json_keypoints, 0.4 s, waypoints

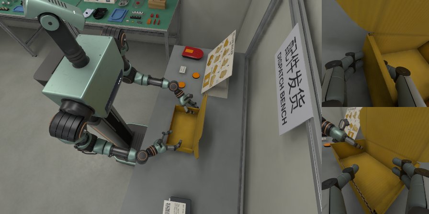R 418 -65 92, 67 71 -22, 74 -66 12, 73, tips 0 -45 145, 12 44 147, -12 45 147. L 510 147 41, 68 -50 -54, -39 -87 31, 14, tips 0 -2 138, 12 -32 147, -12 -34 148. Base. Camera 484 -371 1076, -18 44 -88, 97 22 -9
{"right": {"points": [337.3, -150.2, 118.4, 383.8, -34.4, 87.0, 452.2, -96.0, 97.6], "thumb": [0.0, -45.2, 145.1], "index": [11.5, 44.4, 146.7], "middle": [-11.5, 44.8, 146.8]}, "left": {"points": [428.5, 206.7, 105.6, 503.4, 132.2, 46.2, 516.7, 161.5, 35.9], "thumb": [0.0, -2.3, 138.0], "index": [11.5, -32.2, 147.1], "middle": [-11.5, -34.2, 148.0]}, "base": [0.0, 0.0, 0.000]}

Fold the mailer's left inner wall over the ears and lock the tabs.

{"right": {"points": [337.7, -150.0, 106.3, 382.5, -34.0, 72.1, 452.8, -96.1, 84.5], "thumb": [0.0, -46.6, 144.7], "index": [11.5, 44.5, 147.0], "middle": [-11.5, 43.7, 147.0]}, "left": {"points": [426.9, 210.5, 83.6, 498.4, 131.0, 26.1, 514.3, 162.6, 14.2], "thumb": [0.0, 5.5, 143.4], "index": [11.5, -36.1, 146.2], "middle": [-11.5, -47.7, 145.9]}, "base": [-0.1, 0.0, 0.000]}
